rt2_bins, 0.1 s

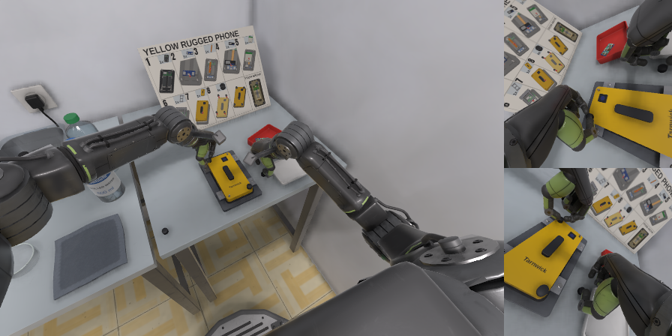R 491 -235 19, 0 -1 -100, 100 10 0, 13, tips 17 27 106, 17 67 108, 6 43 74, -10 41 66, -21 40 59. L 580 -91 30, -6 5 -100, -78 63 8, 3, tips 19 -33 106, 18 -58 108, 7 -45 63, -10 -43 56, -22 -42 51. Base. Head -23 49. Camera 93 -32 536, 60 -26 -75, -39 -92 0

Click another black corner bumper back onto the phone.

0 128 128 128 128 128 128 220 128 128 128 128 128 128 128 128 128 128 128 128 128 128 128 128 128 130 128 128 128 255 128 128 128 128 128 128 128 128 128 128 128 128 128 128 128 128 128 128 128 128
